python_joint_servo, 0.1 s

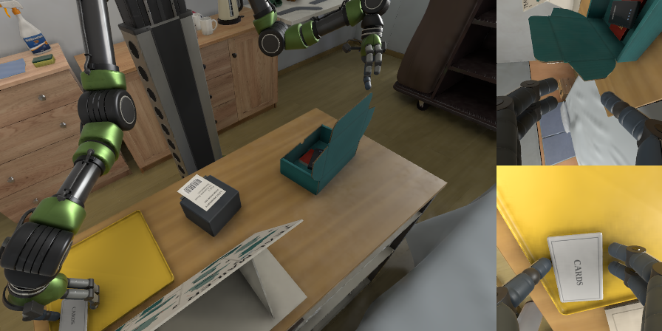R joints 46 28 63 -38 -76 -108, 442 -681 840, 0 0 -100, 39 92 0, 64, tips 0 -41 145, 12 40 147, -12 40 147. L joints 23 17 101 28 -108 -73, 608 255 1034, 48 -79 -38, -14 36 -92, 48, tips 0 33 146, 12 -32 147, -12 -32 146. Torso joints 669. Base. Camera 867 -492 1430, -52 46 -72, 71 70 -8
right.servo_j([0.795, 0.491, 1.093, -0.655, -1.333, -1.885])
right.gripper.move(0.064)
right.move_thumb(0.000, -0.041, 0.145)
right.move_index(0.012, 0.040, 0.147)
right.move_middle(-0.012, 0.040, 0.147)
left.servo_j([0.409, 0.290, 1.756, 0.495, -1.880, -1.281])
left.gripper.move(0.048)
left.move_thumb(0.000, 0.033, 0.146)
left.move_index(0.012, -0.032, 0.147)
left.move_middle(-0.012, -0.032, 0.146)
torso.move(0.669)
base.move(0.000, 0.000, 0.000)

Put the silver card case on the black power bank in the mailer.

right.gripper.move(0.056)
right.move_thumb(0.000, -0.036, 0.145)
right.move_index(0.012, 0.035, 0.147)
right.move_middle(-0.012, 0.035, 0.147)
left.move_thumb(0.000, 0.033, 0.145)
left.move_index(0.012, -0.031, 0.147)
left.move_middle(-0.012, -0.031, 0.147)
